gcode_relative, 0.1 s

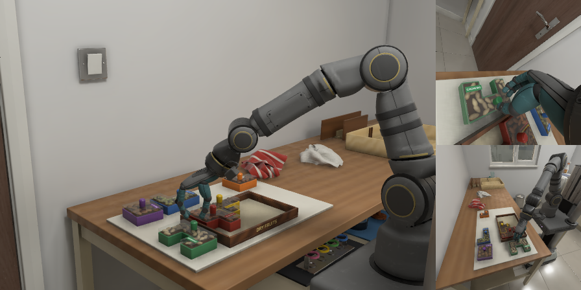R 449 251 82, 0 0 -100, 82 57 0, 22, tips 12 22 104, 20 57 105, 5 57 105. Base. Camera -282 884 498, 70 -67 -25, -69 -72 1

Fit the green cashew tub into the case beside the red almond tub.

G91 G1 X0.0 Y0.3 Z-5.3 A0.0 B0.0 C0.0 S13.9
M100 (index) 0.0 -1.6 0.0
